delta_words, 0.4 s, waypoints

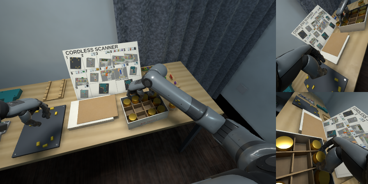R -14 548 454, 1 100 1, -95 1 32, 20, tips 17 21 123, 26 71 125, 6 45 63, -14 43 56. L -390 448 258, 0 100 -2, -29 -2 -96, 20, tips 16 -29 123, 25 -65 125, 6 -65 125, -13 -40 67. Base. Camera 612, 0 74 67, 100 0 0

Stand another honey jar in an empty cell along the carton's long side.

R down 4 tipaway 0 open 3t500497500i500503500m500499501r500500500 L away 1 tipaway 0 close 1t500500500i500500500m500500500r500500500 B500500500
